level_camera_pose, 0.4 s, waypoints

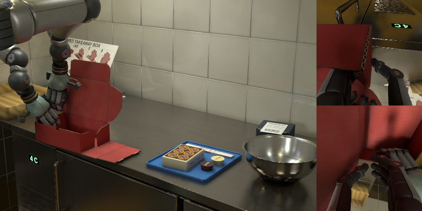R -382 519 1785, -11 97 22, -42 16 -89, 4, tips 0 -11 145, 23 12 147, 0 11 146, -23 12 147. L -414 599 1755, 38 87 31, -73 8 67, 4, tips 0 11 143, 23 -12 145, 0 -10 145, -23 -9 145. Base. Camera 632, 0 28 96, 100 0 0
R404630696489597522458516411004t500500500i500500500m500500500r500500500 L397650689538587531427508567004t500500500i500500500m500500500r500500500 B500500500

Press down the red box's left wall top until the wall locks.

R405630696489597523458516411000t500505500i500492500m500493500r500492500 L397650689538587531427508568000t500485493i500509497m500511495r500509496
